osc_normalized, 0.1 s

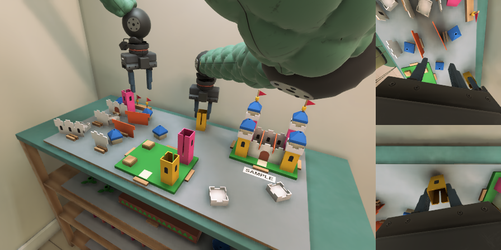R 923 -143 76, 0 0 -100, 24 -97 0, 38. L 795 58 191, 0 0 -100, 90 -44 0, 53. Base. Camera 258 -398 441, 78 37 -51, 46 -89 5

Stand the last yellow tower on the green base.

[0.000, 0.002, 0.000, 0.000, 0.000, 0.000, 0.37, 0.077, 0.143, -0.007, -0.003, -0.006, 0.036, 0.04, 0.000, 0.000, 0.000]
